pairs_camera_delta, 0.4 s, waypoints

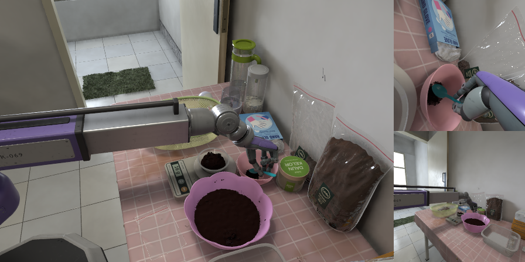R 202 121 879, 21 94 26, 86 -30 42, 4, tips 14 39 123, 22 57 122, 4 59 120, -9 31 78, -18 32 70. Camera 727, 0 -75 -66

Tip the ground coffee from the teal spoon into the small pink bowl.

position x=+0 y=+5 z=+4 rotation rx=+2.3 ry=-1.2 rz=+1.3 grip=-4 thumb thumb_x=+0 thumb_y=+10 thumb_z=-4 index index_x=+0 index_y=-4 index_z=-1 middle middle_x=+0 middle_y=-4 middle_z=-2 ring ring_x=+0 ring_y=+0 ring_z=-1 little little_x=+0 little_y=+0 little_z=+0
